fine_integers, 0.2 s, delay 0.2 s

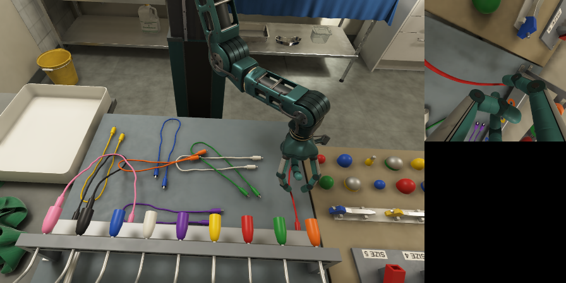R 454 309 923, 54 7 -84, 84 -12 53, 34, tips 0 30 106, 20 12 152, -20 12 153. Base. Camera 780 68 1526, -61 0 -79, -3 100 3
45427,30865,92319,20210,18402,6736,3412,0,2967,10598,2014,1163,15239,-2005,1158,15283,0,0,0

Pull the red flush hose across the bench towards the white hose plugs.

49477,30282,88114,20285,18366,6903,3419,0,2961,10599,2006,1165,15199,-2039,1169,15295,5,0,1
